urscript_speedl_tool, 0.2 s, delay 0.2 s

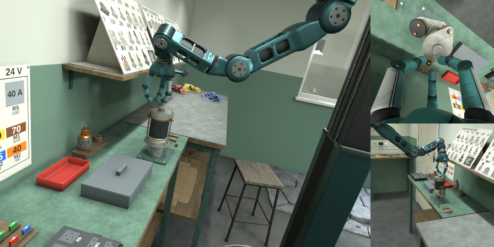R -73 224 926, -7 100 1, -17 0 -99, 28, tips 0 -22 152, 19 11 152, -19 11 153. Base. Camera 462, 6 31 95, 98 -18 0

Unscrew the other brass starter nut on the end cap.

speedl(in_tool([-0.032, -0.005, 0.046, 0.00, 0.00, 0.00]), a=5)
rq_move(230)
set_thumb([0.000, 0.007, -0.003])
set_index([-0.005, -0.007, -0.003])
set_middle([0.005, -0.007, -0.003])
set_base([0.000, 0.000, 0.00])
